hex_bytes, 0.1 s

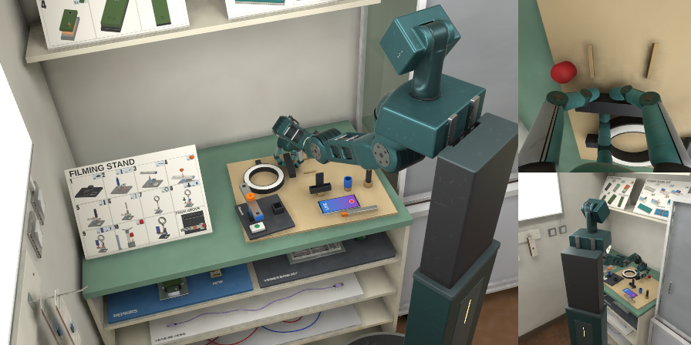R 25 1346 1683, -2 99 11, -34 9 -94, 25, tips 0 -18 150, 15 9 150, -23 13 152. Base. Camera 1375, -4 64 77, 100 7 0

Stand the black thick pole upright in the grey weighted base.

7F47F97CD8137FE7F1EE98007F280280D8068087F2807807800800800
